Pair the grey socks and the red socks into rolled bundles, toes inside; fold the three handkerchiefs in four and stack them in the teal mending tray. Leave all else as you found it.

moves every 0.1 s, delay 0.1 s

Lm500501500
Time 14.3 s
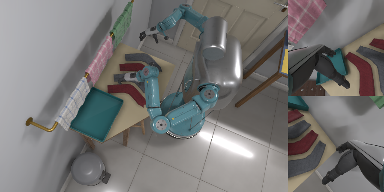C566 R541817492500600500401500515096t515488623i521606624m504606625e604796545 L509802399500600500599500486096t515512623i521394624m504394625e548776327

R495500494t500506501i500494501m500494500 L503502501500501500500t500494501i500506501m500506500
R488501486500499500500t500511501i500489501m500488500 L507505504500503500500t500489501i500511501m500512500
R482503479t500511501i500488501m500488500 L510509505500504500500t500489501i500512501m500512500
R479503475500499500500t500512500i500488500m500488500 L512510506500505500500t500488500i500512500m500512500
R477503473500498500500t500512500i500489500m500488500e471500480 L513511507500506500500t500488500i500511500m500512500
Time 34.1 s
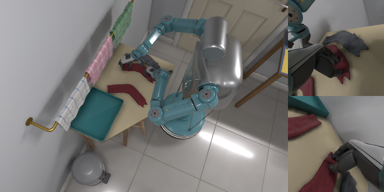C566 R501851457498600500400498495023t515526625i521563626m504564625e572798516 L546851439499600501565501424026t515475625i521436626m504433625e549802347

R503502500t500507500i500494500m500495500 L497502502t500494500i500507500m500505500
R503502501t500508499i500494500m500495500 L497502502t500493499i500507499m500506499
R502502501t500508499i500494500m500494500 L498502502t501493499i500507499m500506499
R502502501t500508499i500493499m500494499 L498502502t501493499i500507499m500505500
R502502501i500493499m500494500 L498501502m500504500
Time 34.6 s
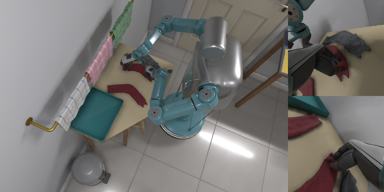C566 R502851457498600500400498494007t515533625i521555626m504556626e573798517 L545851440499600501565502424011t515469625i521445625m504441625e549802348

R502502501t500506500i500494499m500495500 L498501502t500495500i500505499m500505500
R502502501t500507500m500495500 L498501502t500496500i500505499m500505500
Rt500506499m500495499 Lt500495500m500505500
Rt500510497i499493498m500496498 Lt500493500i500504499m500505500
Rt501517494i498488495m500494497 Lt500498499m500505500
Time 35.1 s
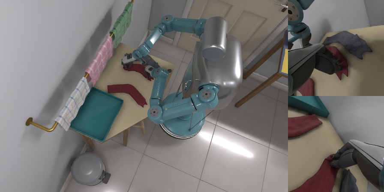C566 R503851457497600499400497495000t515537626i522551626m504550626e573799517 L544851441499600501565502424001t515465625i521450625m504447625e549802349

Rt502521492i498486494m501493496 L500502500t500494498i500502499m500501499
R500502500 Lt501487496i499507497m500503498
Lt502481494i499510496m501504497
Lt502479493i498513495m501506497
hold
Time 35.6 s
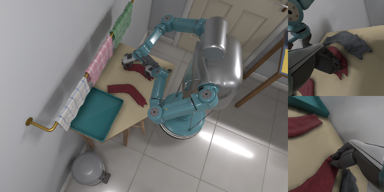C566 R503851457498600500400498495000t515538625i524549625m505549626e573799517 L544851441499600501565502424000t515463625i521450625m504450625e549802349

hold
hold
R499489499 L499489498
R499476497e496493500 L498476497
R498470495 L497470495
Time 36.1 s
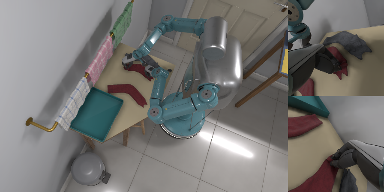C566 R503850457498600500400498495000t516538625i524549625m505549626e573798517 L544850441499600501565502424000t513463625i519450625m504450625e549802349

R498473492 L497473493
R495477490 L496477490
R494480488 L495480487e497484488
R494483486 L495483486
R494485484 L494485485
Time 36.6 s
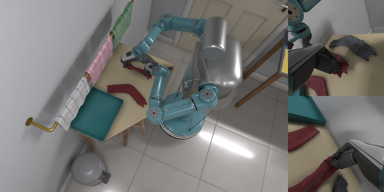C566 R501836452498600500400498495000t516538625i524549625m505549626e569793515 L542836436499600501565502424000t513463625i519450625m504450625e546794345

R494488482 L493489483
R493491481 L492491481
R492493481 L492493480
R492495480 L492495480
R492498479 L492497479
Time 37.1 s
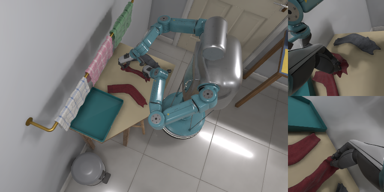C566 R498830443498600500400498495000t516538625i524549625m505549626e564789506 L538830427499600502565502424000t513463625i519450625m504450625e547789335

R492499478 L492499478
R491501478500500501500 L492501478
R491502479 L491503478
R492504479 L491505479
R492505479 L492505479e512495481
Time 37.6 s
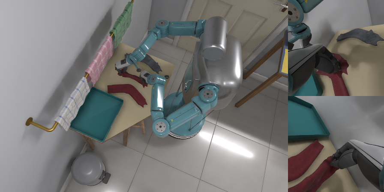C566 R493830432497600500400497495000t516538625i524549625m505549626e560788495 L534830416499600501565502424000t513463625i519450625m504450625e552787323

R492507480 L493506480e511494483
R493507481e497494478 L492507481
R493508482e497489480 L492509482
R493508484e497489481 L494510483
R496511489e498495486 L496510489
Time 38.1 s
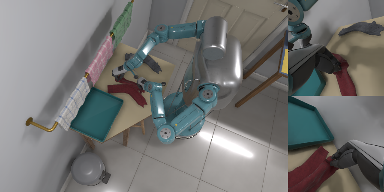C566 R489833422497600500400497495000t516538625i524549625m505549626e558785483 L529833406499600502565502424000t513463625i519450625m504450625e558785314

R498511494e499498492 L498510494
R498510495e500499492 L498510495
R497508493e500499489 L497509492
R496509491 L496509490
R496510491 L496511491
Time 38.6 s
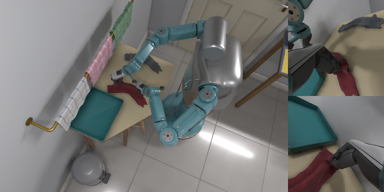C566 R487839417497600500400497495000t516538625i524549625m505549626e558783477 L527838401499600501565502424000t513463625i519450625m504450625e561785311

R497511492 L497512492
R498511493 L497512493
R498512493 L498511494
R498513495 L498512495
R498512496 L499512496
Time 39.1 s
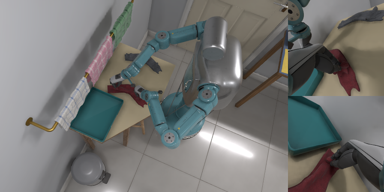C566 R485844413497600500400497495000t516538625i524549625m505549626e559786469 L526844397499600501565502424000t513463625i519450625m504450625e564787309

R498511498 L499511497
R499510498 L499509499
R500508500 L500508500
R500504500
L500502500
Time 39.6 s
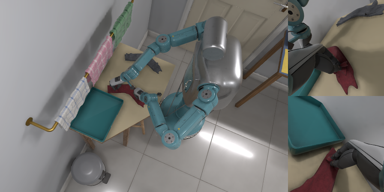C566 R484850412497600500400497495000t516538625i524549625m505549626e560788465 L525850396499600502565502424000t513463625i519450625m504450625e565789309

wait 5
R500501500t501516494i496491496m500496498 Lt503484494i501510496m500502498
Rt500502498i498503500m499508500 L500501500t502498498i502492502m500491501
R499501500t500485499i499519501m499520500 L501502499t502514500i502481502m500479501
R498500499t500480499i500524500m500524500 L501501498t501519500i501474501m500475501
R497500499t500478500i499521500 L502500497t501522500i501475498m500481500
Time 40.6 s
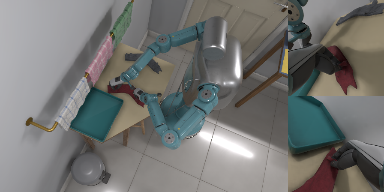C566 R484850412497600500400497495004t515536624i522554626m504557625e561788465 L525850396499600501565502424005t514464624i520446627m504442625e565789309

R497500500t500486500i498513499m500511500 L502501498t501517499i501479496m500487499
R497500501t500495500 L502501498500500501500t500506499i500486496m500495499
R497500500 L502500498t499500500i500496499m500498500
R497500499i500501500 L502500497t500497501i500503502m500501501
R497500499t500501500 L502500497501500500500t500494500i500503502m500500501
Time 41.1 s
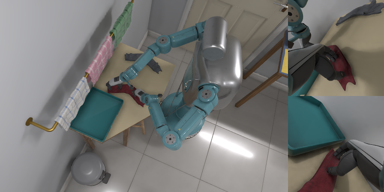C566 R483850412497600500400497495045t515516624i521576625m504576626e561788463 L526850395498600501565502424050t515485624i521418623m504422625e566789308

R497500500 L502500498t501489499i500506501m500502500
R497500500t500501500 L502500498t501485498i499508500m500504499
R497500500 L502500498
R497500499 L502501498t500494499m500504499
R497500499 L502501498500500501500t500499500i500502500m500503500
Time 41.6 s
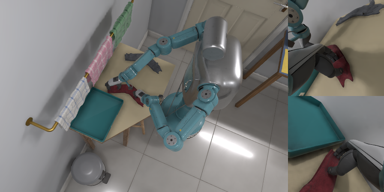C566 R481850412497600500400497495045t515517624i521576625m504576626e562787460 L527850393498600502565503424029t516471623i521427625m504425625e568788306

R497501500 L502500497t499502501i501500500
R497500500 L502500497501500500500t499503501
R498500500 L502500498
R498500500 Lm500501500
Lt500502500
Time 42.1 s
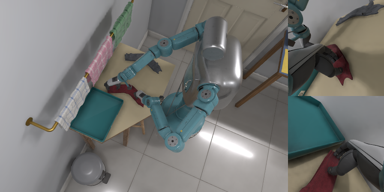C566 R480850412497600500400497495045t515517624i521576625m504576626e563787457 L528851392497600503565504424028t515471623i521428625m504428625e569788305

Li500499500
Lt500502501
Lt500502501
hold
R501498501t500505500i500495500m500494500
R502493504
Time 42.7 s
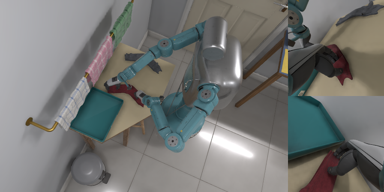C566 R480850412497600500400497495044t515517624i521576625m504576626e563787456 L528850392498600503565504424030t515473624i521427625m504429625e569788305

R503489507m500494500
R505487509500501500500t500504500i500497500
R508487511500502500500t500502500
R511487513500505500500t501508499i500494499m500497499
R513487514500507500500t500499500i501500500m500499500
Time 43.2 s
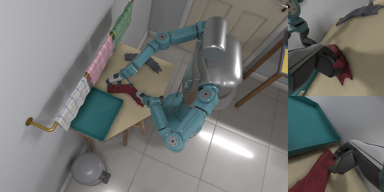C566 R483844416497600500400497497032t515523624i521570625m504570626e559785468 L528850392498600503565504424030t515473624i521427625m504429625e569788305

R515487515500507499500t500505499i500497499m500498499
R517487517501508499500t499498500i500502500m500501500
R519488519501509500500
R522489520500509500500t500498501i500502501
R524490522500509500500
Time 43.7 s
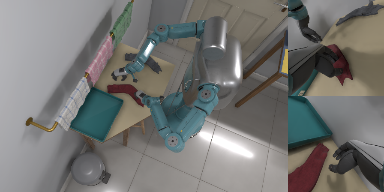C566 R492838425496600501401496512029t515525624i521569625m504569625e557783482 L528850392498600503565504424030t515473624i521427625m504429625e569788305

R526491523500510500500
R528493523501511500500e504503525
R530494524501511500500
R532495524500511499500
R532496524500511499500e503493521
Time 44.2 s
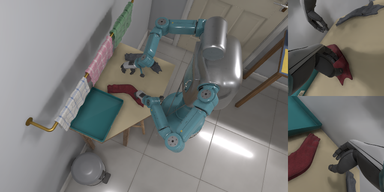C566 R507833437495600502405495530030t515524625i521570625m504569625e559783496 L528850392498600503565504424030t515473624i521427625m504429625e569788305

R533499524501511500500e501484519
R533501525501511500500e501480517
R533502524501511499500e501480515
R532503523501511499500e501481511
R532505521500511499500e501482508
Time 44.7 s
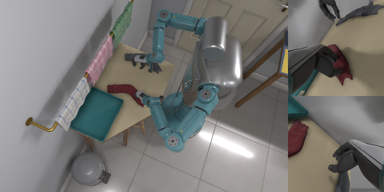C566 R524833449495600503412494548030t515524625i521570625m504569625e560776506 L528850392498600503565504424030t515473624i521427625m504429625e569788305

R530507520500511499500e501482505
R529508518501511499500e499482501
R527510516501510500500e499487498
R524511514501510500500e498490497
R522511513500509500500e499495496
